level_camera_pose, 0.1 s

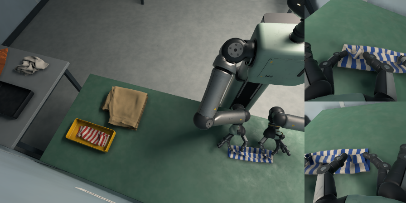R 388 1232 309, -6 50 -87, -99 8 12, 38, tips 0 -29 145, 23 102 129, 0 27 147, -23 103 129. L 565 1233 287, -19 54 -82, -98 -13 15, 38, tips 0 29 145, 23 -102 129, 0 -27 147, -23 -101 129. Base. Camera 1280, -9 88 47, 100 10 0
R597808327494550413401508512038t500500500i500500500m500500500r500500500 L641808322481554418402487515038t500500500i500500500m500500500r500500500 B500500500

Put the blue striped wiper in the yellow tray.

R597808328494550413401509512039m500501499r500499500 L642808322481554418402487515038r500500501
